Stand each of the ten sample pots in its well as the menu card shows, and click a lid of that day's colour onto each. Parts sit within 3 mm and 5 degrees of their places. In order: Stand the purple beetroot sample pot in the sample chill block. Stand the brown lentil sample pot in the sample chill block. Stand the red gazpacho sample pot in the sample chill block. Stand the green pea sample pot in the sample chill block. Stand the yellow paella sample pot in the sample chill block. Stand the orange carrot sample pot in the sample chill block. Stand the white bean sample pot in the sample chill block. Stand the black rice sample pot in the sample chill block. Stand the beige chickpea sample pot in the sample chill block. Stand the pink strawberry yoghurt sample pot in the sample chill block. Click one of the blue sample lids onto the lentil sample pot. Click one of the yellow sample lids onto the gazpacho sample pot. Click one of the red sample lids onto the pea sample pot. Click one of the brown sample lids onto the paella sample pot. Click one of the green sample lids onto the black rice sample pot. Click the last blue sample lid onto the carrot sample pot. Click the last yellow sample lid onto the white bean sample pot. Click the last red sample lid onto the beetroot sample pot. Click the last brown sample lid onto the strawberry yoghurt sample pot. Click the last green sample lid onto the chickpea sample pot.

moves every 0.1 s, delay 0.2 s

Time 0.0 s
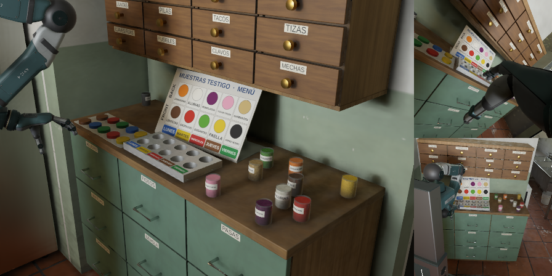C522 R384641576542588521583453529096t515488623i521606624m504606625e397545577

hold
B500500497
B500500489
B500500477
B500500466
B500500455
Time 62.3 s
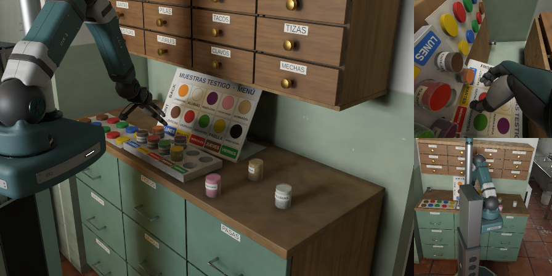C522 R464640624563575519473498596053t515513624i521581626m504581625e423523546

R541500458500516507500
R541501457500516506500
R541501457500516506500
R541502457501517506500
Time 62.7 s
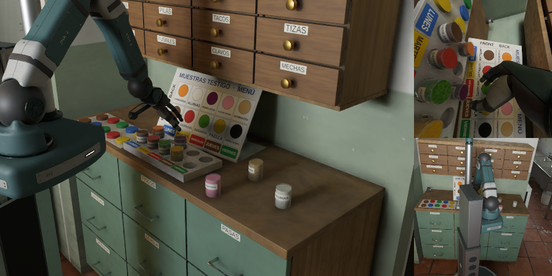C522 R480639607558581506495496600053t515513624i521581626m504581625e429519538

R541502457501517506500
R541502457501517506500
R541502457502517506500
R541502457502517505500
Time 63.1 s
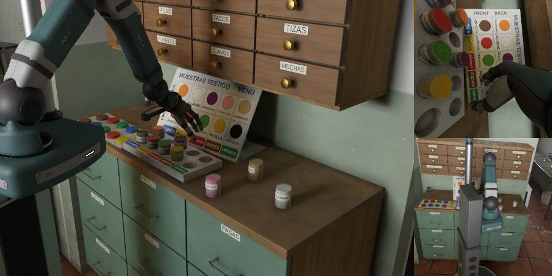C522 R495640590551586494519496598053t515513624i521581626m504581625e436518532

R541502456502517505500
R541502456502517505500
R540502456503517505500
R540502456503517505500
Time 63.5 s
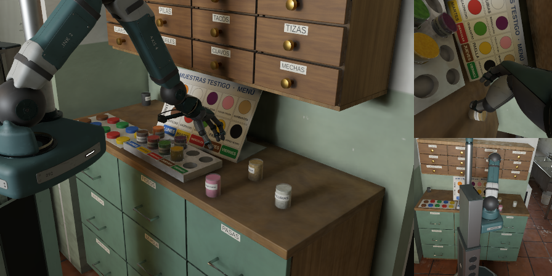C522 R511641572541590485543495590053t515513624i521581626m504581625e443519525

R541502456503517505500
R541503456503517505500
R540503456503516505500
R539503455503516504500
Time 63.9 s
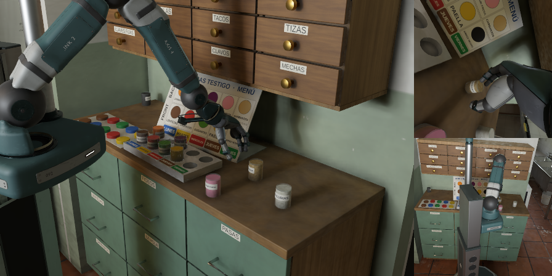C522 R527642555529594480564496577053t515513624i521581626m504581625e450521518

R539504455503516504500
R539505455503515504500
R537505457503514503500
R531505464503512502500
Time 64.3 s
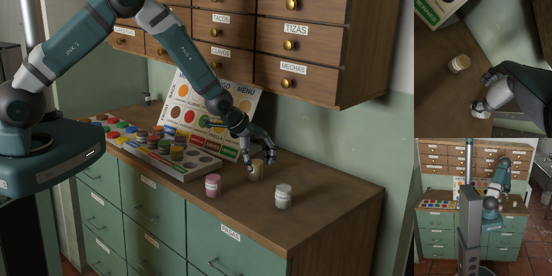C522 R543644537517596480580498560053t515513624i521581626m504581625e458526511

R522505473502509502500
R512503485501505501500
R504501494
R500500498
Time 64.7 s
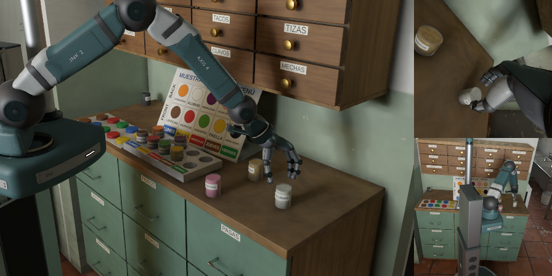C522 R555646523509598481589500545053t515513624i521581626m504581625e465533505

hold
R500501499
R499507500
R498513500
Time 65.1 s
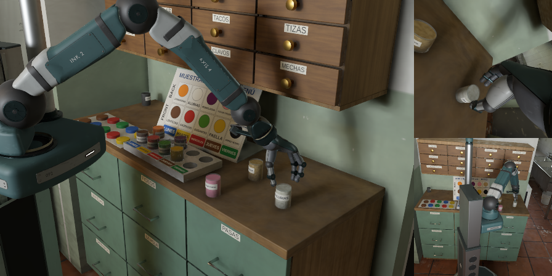C522 R557647522509598481590500544053t515513624i521581626m504581625e465533504

R499515500
R499514500t500507500i500494500m500494500
R500510500t500504500i500498500m500499500
R500505500t501516498i499490499m500495499
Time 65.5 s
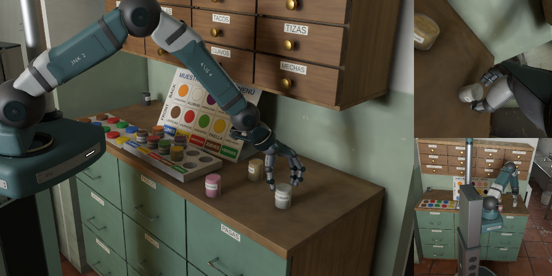C522 R556651522509598481590500544053t515513624i521581626m504581625e467535504

R500502500t500504500i500494500m500495500
Rt500498500i500498500m500496500
Rt500499500m500501500
Rt501516497i499490498m500497499
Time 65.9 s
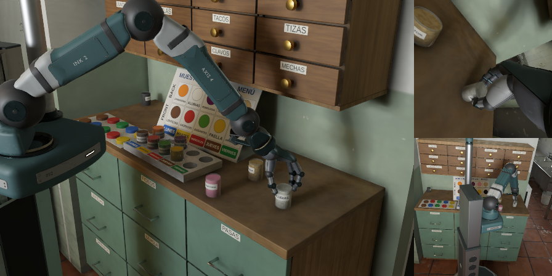C522 R556654522509598481590500544040t515520624i521576626m504575625e468537505

R499499500t503531492i499481496m500492498
R499490501t504537487i499476493m500489497
R497480504500499500500i499475493
R489473512500497500500t504535487i499473492m501487496
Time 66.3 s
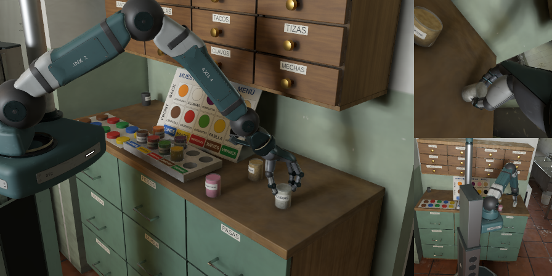C522 R556654522509598481590500544038t515522624i521575626m504574625e468537505

R480471521500495500500t503534488i499474493m501487497
R471475531500493500500t503532489i499475493m501488497
R465480537500492500500t503530490i499478494m501490497
R461486541500491501500t502527492i500480495m501491497
